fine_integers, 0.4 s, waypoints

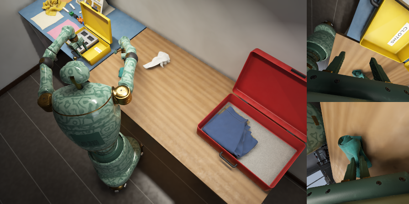R 540 -216 37, -72 5 -69, 68 -6 -73, 10. L 635 103 170, -15 -22 -96, 82 -57 0, 66. Base. Camera -707 -496 1533, 52 5 -86, -6 -99 -9
53998,-21591,3652,-18019,-16611,7206,972,63510,10262,17013,26559,13828,-3535,6609,0,0,0

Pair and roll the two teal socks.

54164,-21026,3579,-18097,-16677,7145,2472,63506,10253,17016,26562,13828,-3535,6609,0,0,0
